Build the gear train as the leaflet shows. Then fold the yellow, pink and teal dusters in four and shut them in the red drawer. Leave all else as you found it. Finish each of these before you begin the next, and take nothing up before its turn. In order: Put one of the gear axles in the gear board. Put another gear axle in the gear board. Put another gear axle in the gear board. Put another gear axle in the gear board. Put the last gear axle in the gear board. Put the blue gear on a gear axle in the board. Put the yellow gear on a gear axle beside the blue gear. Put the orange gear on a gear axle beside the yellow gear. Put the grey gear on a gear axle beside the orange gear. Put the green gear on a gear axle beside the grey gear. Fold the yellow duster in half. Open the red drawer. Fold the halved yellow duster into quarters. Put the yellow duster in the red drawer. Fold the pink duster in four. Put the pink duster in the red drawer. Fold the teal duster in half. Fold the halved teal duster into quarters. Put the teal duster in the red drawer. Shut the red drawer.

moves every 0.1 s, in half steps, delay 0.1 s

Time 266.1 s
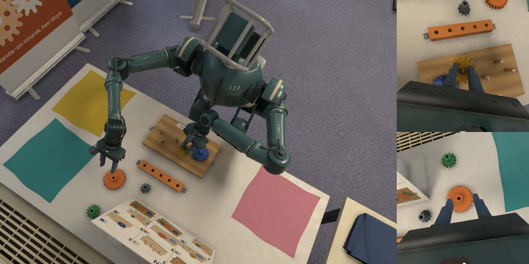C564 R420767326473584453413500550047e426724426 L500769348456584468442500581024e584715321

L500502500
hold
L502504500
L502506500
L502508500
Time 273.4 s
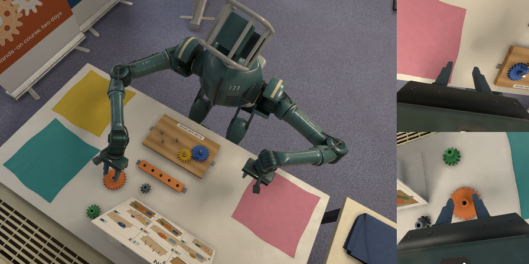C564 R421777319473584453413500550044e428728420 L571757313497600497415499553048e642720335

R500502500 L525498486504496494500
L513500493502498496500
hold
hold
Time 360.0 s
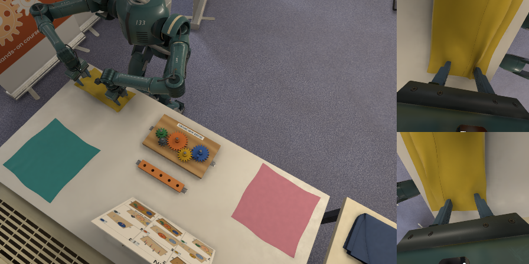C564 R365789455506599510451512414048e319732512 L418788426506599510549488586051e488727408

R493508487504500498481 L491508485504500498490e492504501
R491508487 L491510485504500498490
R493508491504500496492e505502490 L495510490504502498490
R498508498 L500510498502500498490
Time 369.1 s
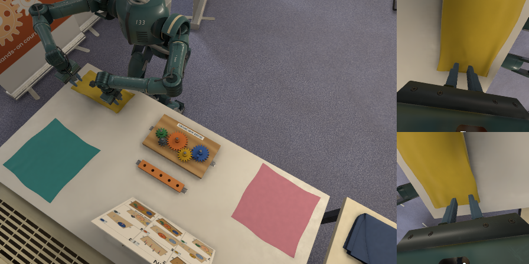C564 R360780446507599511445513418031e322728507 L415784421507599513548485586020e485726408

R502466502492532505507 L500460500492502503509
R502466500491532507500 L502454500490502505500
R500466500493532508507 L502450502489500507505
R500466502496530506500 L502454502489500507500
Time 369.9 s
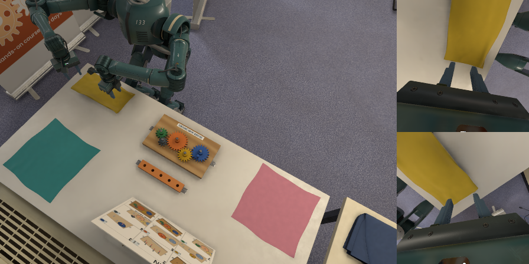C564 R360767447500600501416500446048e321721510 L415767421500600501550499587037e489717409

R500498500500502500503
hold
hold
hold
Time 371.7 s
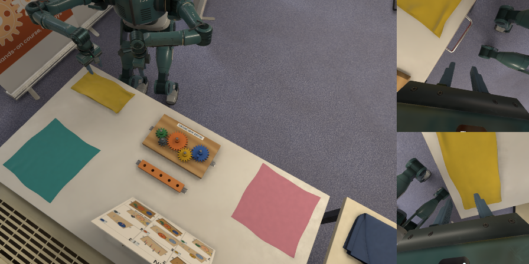C564 R386767459500600500445500416051e324720500 L447767458500600500509500600037e519716478

B476479546
B482485533
B490492520
hold
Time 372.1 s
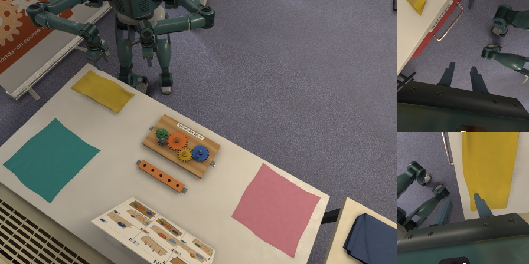C564 R394767465500600500458500409051e326720497 L453767473500600500495500600037e522716503

hold
hold
hold
hold
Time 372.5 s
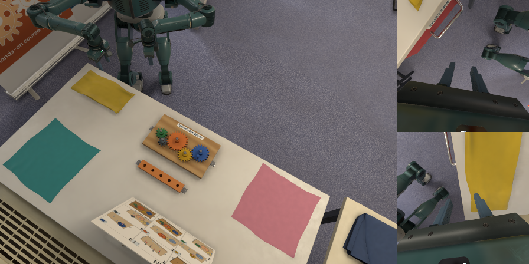C564 R395767465500600500459500409051e327720496 L454767474500600500493500600037e522716505

R498500498500504500500 L498504498498502502500
R496500496500508500500 L496508496496504504500
R493500489500516500500 L494514494492508505500
R491498485500522500500 L495518492487514507500
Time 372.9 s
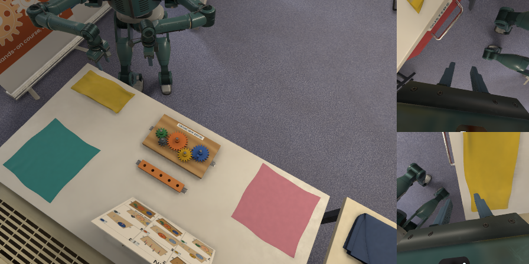C564 R394767464500600500455500411051e326720496 L454768473498600498495502600037e522717505

R489498481500528500500 L491524489483518511500
R488498479500534500500 L489528487481520513500
R486498479500536500500 L487530487479520512500
R486498479500536500500 L487532487479520512500
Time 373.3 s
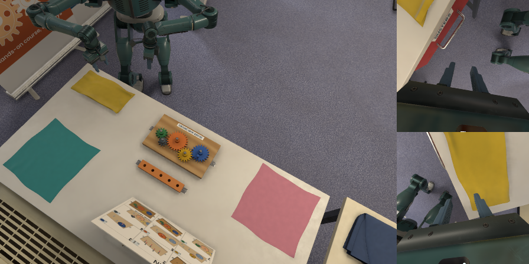C564 R392766460500600500437500423051e326720496 L452773471490599487508514599037e526721507

R486498479500536500500 L485532487479522514500
R486498479500536500500 L485530485479522514500
R486498477500536500500 L487530487479520514500
R486498477500534500500 L487530487479520514500
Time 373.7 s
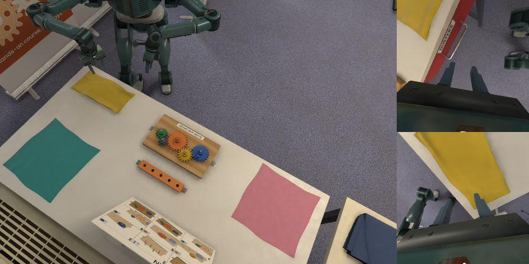C564 R389766456500600500419500442051e326720497 L448780468478594474521531593037e530726510

R488500479500534500500 L487530487479522514500
R486500479500536500500 L485530487479522512500
R486498479500536500500 L487530487479520512500
R486498479500536500500 L487528487479520514500
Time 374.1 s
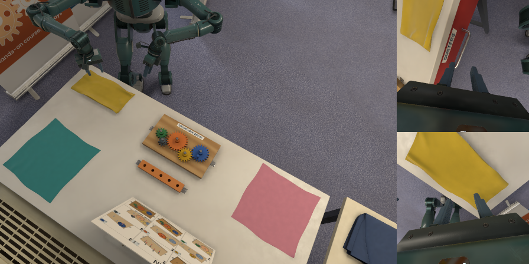C564 R386766451500600500406500465051e326720497 L445786465464587465531547583037e534733513

R486498479500534500500 L487530489481520515500
R486498477500534500500 L487532489481518513500
R486498477500536500500 L487536487483514511500
R488500479500536502500 L487538487485510509500
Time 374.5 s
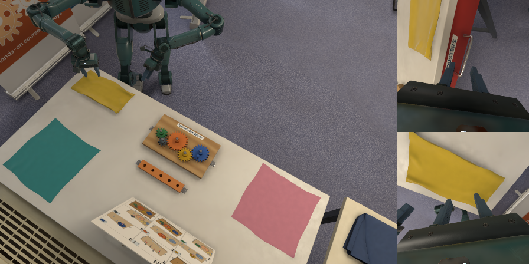C564 R383765446500600500401501490051e327720496 L443793463451577459537561570037e537740517

R486500479500536502500 L489542487485504509500
R486498479500534500500 L489546487487502507500e496532504
R486498479500534500500 L489548485489500507500e492534501
R488498479500534500500 L489546485489500507500e490538503
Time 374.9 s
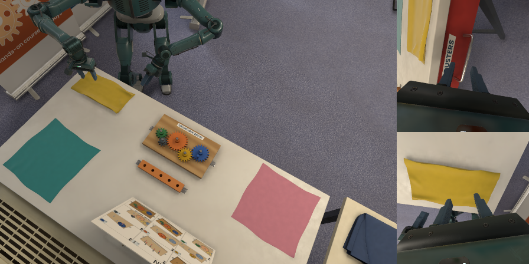C564 R380765442500600500401500516051e328720496 L440802460446570454536569563037e536747518

R488498479500532500500 L493542489492498505500
R489498483498526500500 L495532492492500503500
R493500487498518500500 L494522494494500504500
R494500494500512500500 L496514496
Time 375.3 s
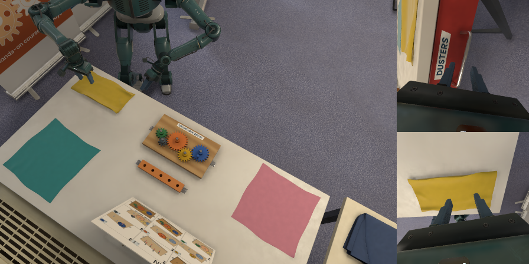C564 R378765438500600500407500536051e329719495 L439810458443565450533574558037e534754519

hold
R500500500500502500500 L500502500
hold
hold
L498504498
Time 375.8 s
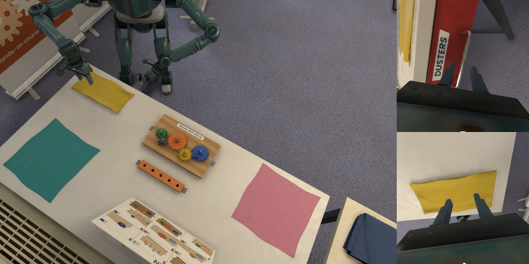C564 R377765437500600500408500540051e329719495 L438811458443564449533575558037e534756519

L494506494
L491512491
L487516489
L483518487
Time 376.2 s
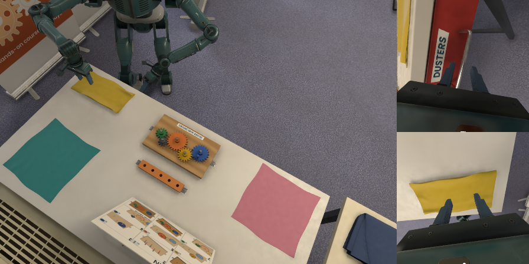C564 R377765437500600500408500540051e329719495 L437813456443564449533575558037e532757518

L483518485
L481520484
L485518487
L489514491
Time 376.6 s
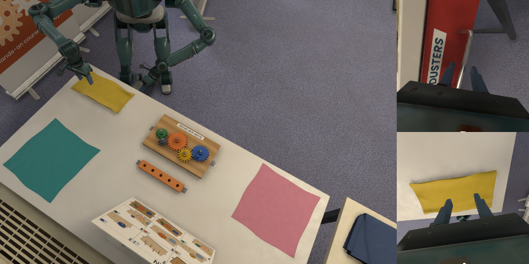C564 R377765437500600500408500540051e329719495 L433817453443564449533575558037e528760516

L492508493
hold
hold
hold
L500500500498500500463
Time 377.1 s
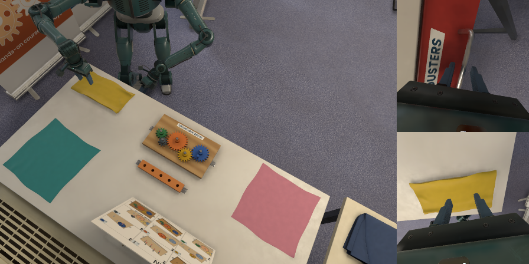C564 R377765437500600500408500540051e329719495 L432819452443564449533575558037e526761514

hold
hold
hold
hold
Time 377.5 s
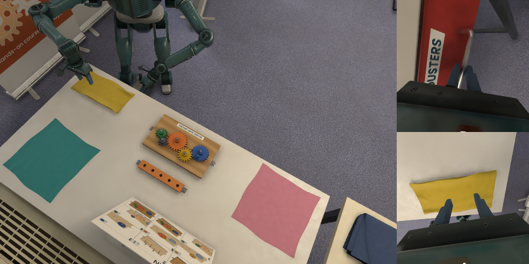C564 R377765437500600500408500540051e329719495 L432819452443564449533575557012e526762515

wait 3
L502502502
L504502504
L505502508
L509502513
L511502517
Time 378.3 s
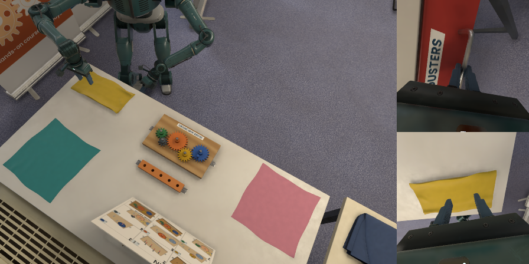C564 R377765437500600500408500540051e329719495 L432819452443564448533575557012e526762515

L511502517
L511502517
L511502517
L511502517
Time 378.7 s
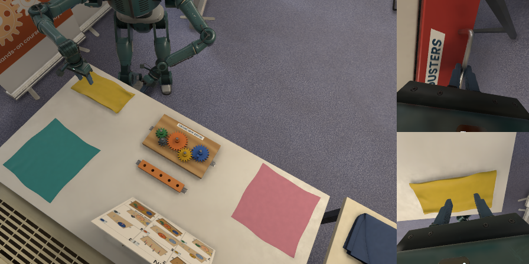C564 R377765437500600500408500540051e329719495 L434819455443564448533576557012e529762517

L511502515
L509502513
hold
L504502504
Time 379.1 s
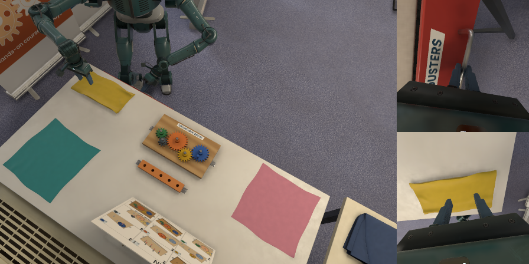C564 R377765437500600500408500540051e329719495 L435819458443564448533576556012e531762519

hold
hold
L505502508
L509502515
L516502525
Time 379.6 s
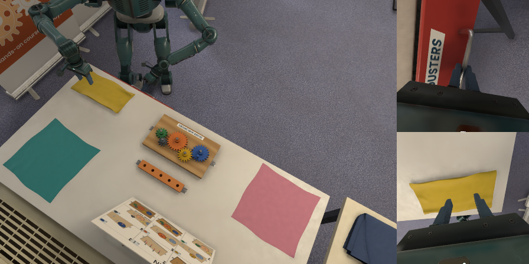C564 R377765437500600500408500540051e329719495 L436819459443564448533576556012e531762520

L520502532e523494520
L525502542
L528502546
L532502551
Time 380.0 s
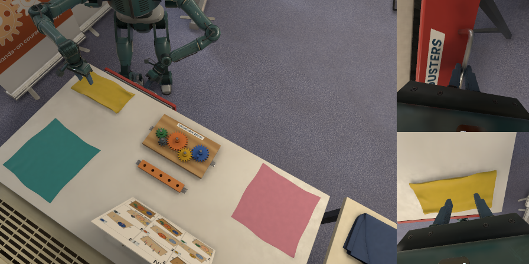C564 R377765437500600500408500540051e329719495 L440819465443564448533576556012e535762524

L530502550
L532502551e530506552
L532502551e529510560
L532502551e528504558
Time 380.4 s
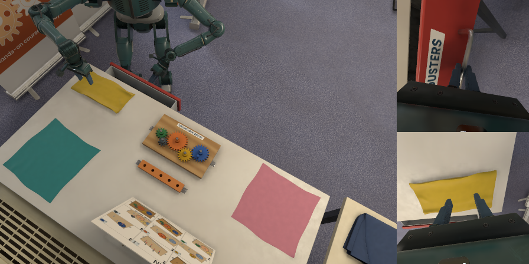C564 R377765437500600500408500540051e329719495 L445819476443563448533576556012e541763533

L530502550e526500556
L530502549e524498556
L530504549e522494556
L527504544e520492552
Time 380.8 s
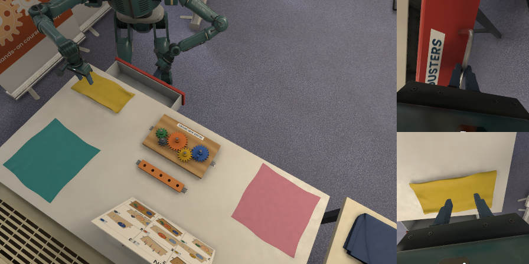C564 R377765437500600500408500540051e329719495 L451818486443563448533576556012e547764546

R500500500 L523504538e515494545
L518504527e511496535
L513504519
hold
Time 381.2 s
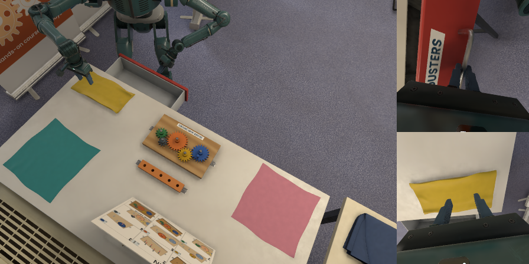C564 R377765437500600500408500540051e329719495 L455818492442563448533576556012e550762555

hold
hold
L506504506
L507504511
L511504515e504498520
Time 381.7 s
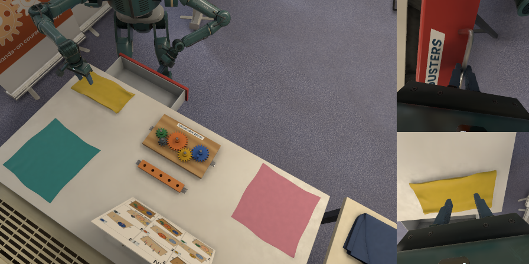C564 R377765437500600500408500540051e329719495 L455818493442563448533576556012e550762556

L513504519e508496527
L516504523e508492527
Re500494500 L516504525e508488525
L516504525e508486525
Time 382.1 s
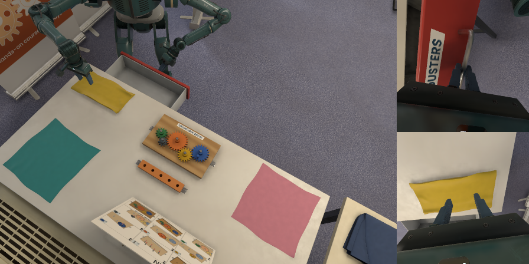C564 R377765437500600500408500540051e329719495 L457818496442563448533576556012e551761560

L518504525e508486529
R500500500 L518504525e505490533
L518504525e505490533
L516504523e504490530
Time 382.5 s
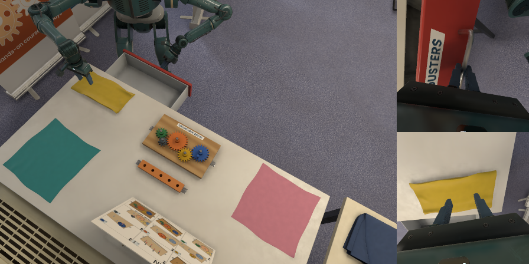C564 R377765437500600500408500540051e329719495 L460818501442563449533576556012e552759566

L516504521e504488526
L513504517e502492520
L509504511e501496514
L506504506502498500500e499498508
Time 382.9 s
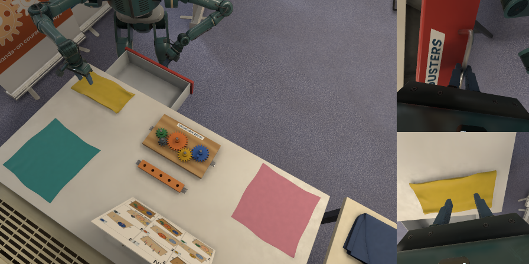C564 R377765437500600500408500540051e329719495 L463818505442563449533576556012e553757572

hold
hold
hold
L504504502502498500523
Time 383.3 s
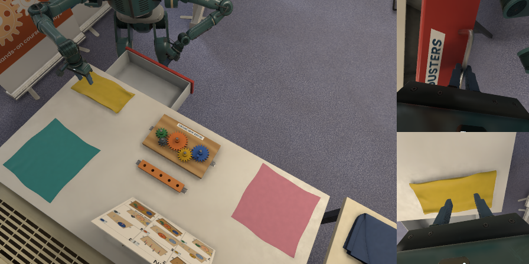C564 R377765437500600500408500540051e329718495 L463818506442563449533576556012e553757573

hold
hold
hold
L500500498
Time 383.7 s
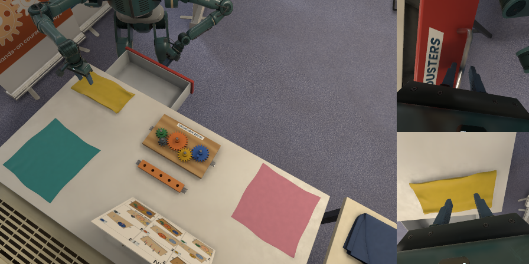C564 R377765437500600500408500540051e329719495 L463819506442564449532575557034e553757573

hold
hold
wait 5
L500498500504500498500
R500502498 L502496500508502497500
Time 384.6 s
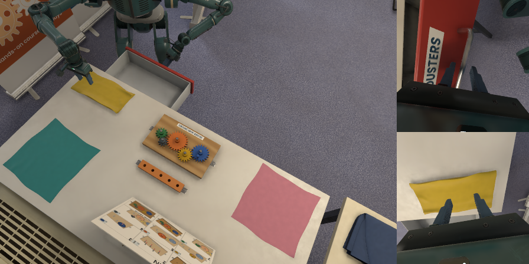C564 R377765437500600500408500540051e329718495 L463819506443564449532575557035e553757573

L506494502514504495500e505488486
R502504496500502500500 L506492504520504496500
R502504496 L506490506523506494500
R502504494500502500500 L508490507525506492500
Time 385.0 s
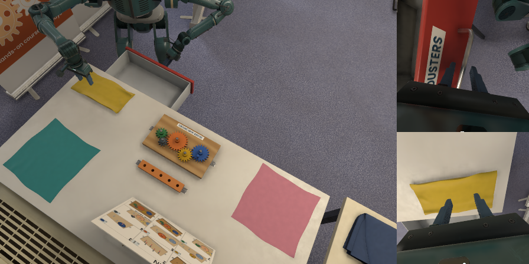C564 R377765437500600500409500541051e330719495 L464817507444571458536567565035e554755570

R502504494500502500500 L508488507527506492500
R503506492500502500500 L508484505527504492500
R503508492500502500500 L506478502527502490500
R503506492500502500500 L504470502529502486500
